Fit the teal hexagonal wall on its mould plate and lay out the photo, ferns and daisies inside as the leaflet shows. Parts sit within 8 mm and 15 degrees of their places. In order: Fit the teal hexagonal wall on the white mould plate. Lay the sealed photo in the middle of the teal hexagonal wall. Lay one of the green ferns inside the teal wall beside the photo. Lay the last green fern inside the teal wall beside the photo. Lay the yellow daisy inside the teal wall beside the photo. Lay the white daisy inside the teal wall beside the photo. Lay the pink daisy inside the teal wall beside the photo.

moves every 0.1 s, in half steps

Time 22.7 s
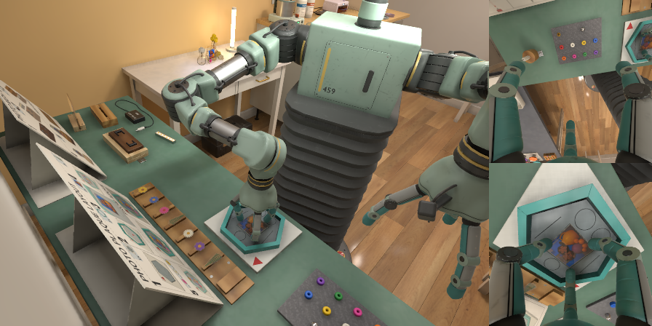C539 R518654381500600500587500451065t500459646i535520646m465520646e467592430 L576589325500600500409500542142t500582647i571459647m429459647e640538355

hold
R499486503
R497466502500502500500
R475454502500512500500t500508500i493496500m507496500
R439456502500526500500t500512500i490495500m510494500
R398470503500542500500t500512500i490495500m510494500
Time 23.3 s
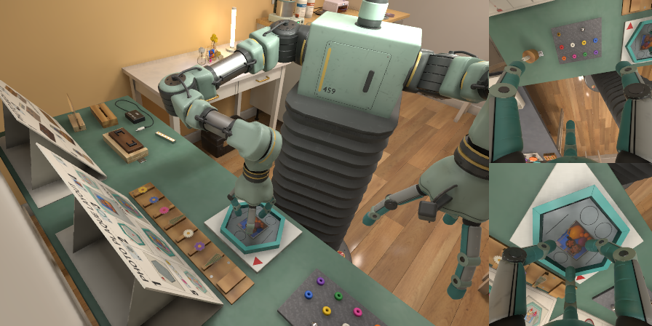C539 R513648381500600500583500444048t500468646i528516646m472516647e465589431 L577589325500600500409500542142t500582647i571459647m429459647e640538355

R368486504500554500500t500512500i490494500m510494500
R351494504500562500500t500511500i490494500m510494500
R347500506500564500500t500501500i499499500m502499500
R347500506500564500500t500504499i494497498m507496498
R349500505499564503500t500501500i498499500m501500500
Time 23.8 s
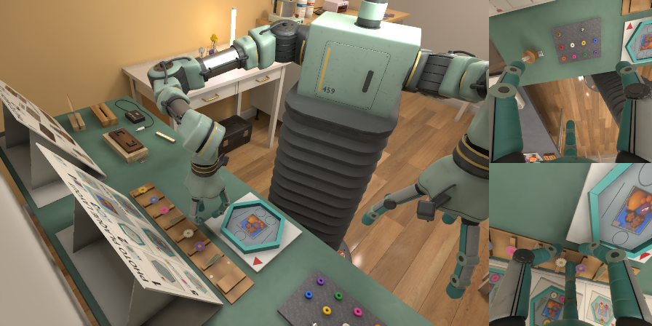C539 R483647382501600500552500414026t500479646i519511646m482510646e455587446 L576589325500600500409500542142t500582647i571459647m429459647e640538355

R364498505499558503500t500504499i495497499m505497498
R389498502499548503500t500506498i493496497m507496497
R426498504500532500500t500499500i501500500m499500500
R461498502t500501500i499499500m502499500
Rt500499501i502501502m497502502
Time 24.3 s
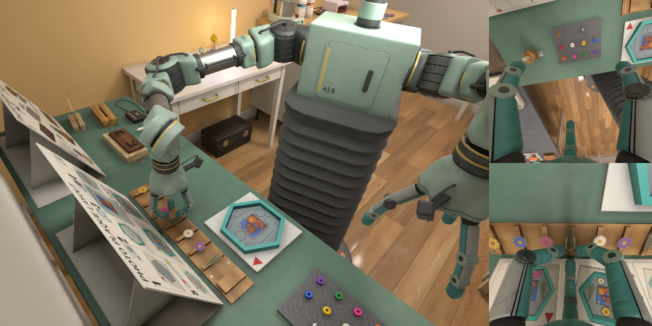C539 R464647383501600500527500404019t500482646i516509645m485508645e452587452 L576589325500600500409500542142t500582647i571459647m429459647e640538355

Ri499500500m501500500
Rt500504499i495497498m505497498
Rt500500501i499500500m501500500
Rt500503499i497498499m503498499
Rt500498501i503502502m496502502
R503498501
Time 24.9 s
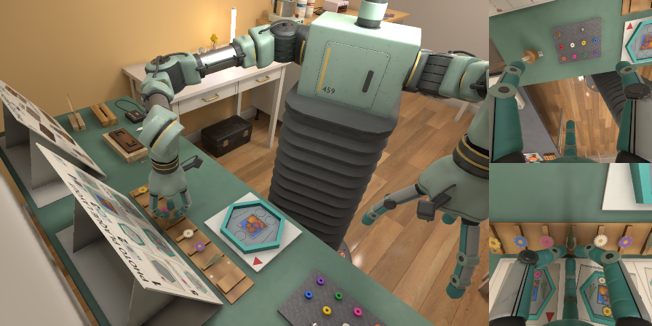C539 R464647383500600500527500404016t500483646i514508645m486508645e452587452 L576589325500600500409500542142t500582647i571459647m429459647e640538355

R504498499
hold
hold
hold
R503510501
R504522502
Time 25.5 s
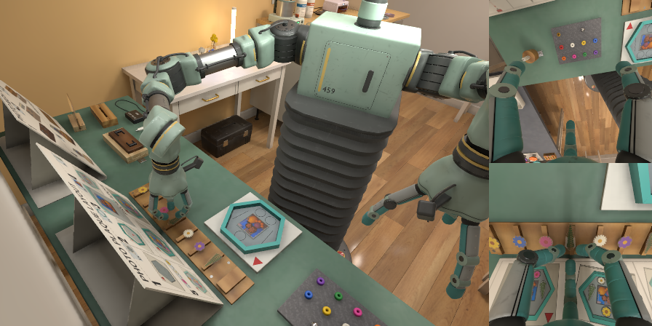C539 R464648382500600500527500404020t500482646i516509646m484509646e452587452 L576589325500600500409500542142t500582647i571459647m429459647e640538355

R506530501
R506528501
R503522501
R503516501
R501508502
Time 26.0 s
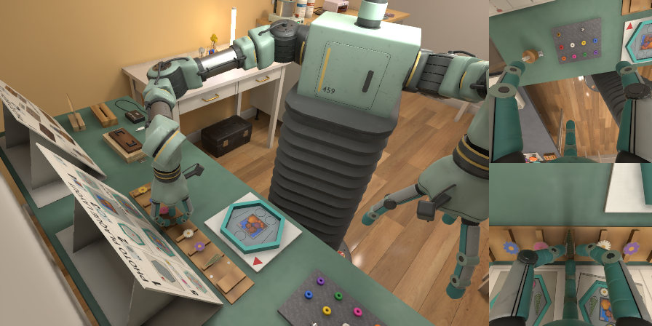C539 R464654382500600500527500404020t500482646i516509646m484509646e453590452 L576589325500600500409500542142t500582647i571459647m429459647e640538355

hold
hold
R502498503
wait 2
Rt500505500i496498500m504498500
hold
Ri496497500m504498500
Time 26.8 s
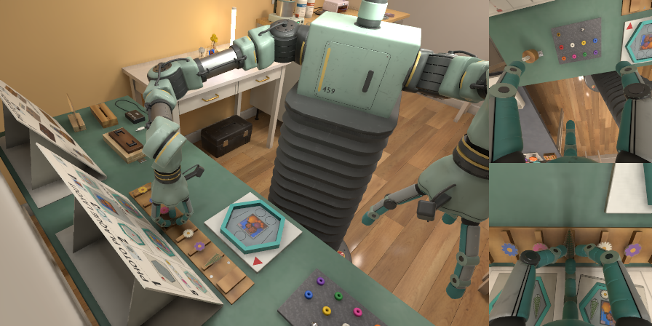C539 R464654382500600500527500404015t500485647i513508647m486508647e453591452 L576589325500600500409500542142t500582647i571459647m429459647e640538355

Rt500503499i496498498m504498498
Rt500503499i496497498m504497498
hold
R501490502
R501478502
